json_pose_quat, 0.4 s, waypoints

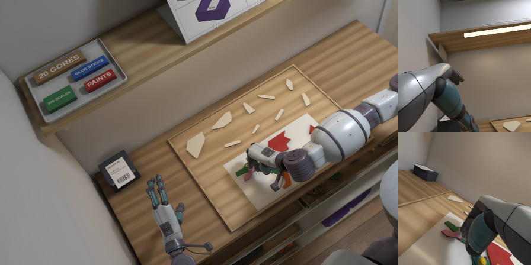R 586 -47 45, 32 9 -94, 95 -2 32, 0, tips 30 55 100, 26 60 154, 8 54 93. L 658 268 171, 74 -54 -40, -52 -9 -85, 119, tips 22 14 152, 30 -130 154, 6 -130 154. Base. Camera 26 432 1402, 50 -27 -83, -65 -74 -16
{"right": {"position": [0.586, -0.047, 0.045], "rotation": [0.079, 0.698, 0.696, 0.147], "gripper": 0.000, "thumb": [0.030, 0.055, 0.100], "index": [0.026, 0.060, 0.154], "middle": [0.008, 0.054, 0.093]}, "left": {"position": [0.658, 0.268, 0.171], "rotation": [0.148, -0.517, 0.657, -0.528], "gripper": 0.119, "thumb": [0.022, 0.014, 0.152], "index": [0.030, -0.130, 0.154], "middle": [0.006, -0.130, 0.154]}, "base": [0.000, 0.000, 0.000]}

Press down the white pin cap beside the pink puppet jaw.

{"right": {"position": [0.584, -0.054, 0.060], "rotation": [0.076, 0.699, 0.697, 0.139], "thumb": [0.030, 0.055, 0.099], "index": [0.026, 0.059, 0.153]}, "left": {"position": [0.661, 0.268, 0.170], "rotation": [0.148, -0.518, 0.657, -0.527]}}
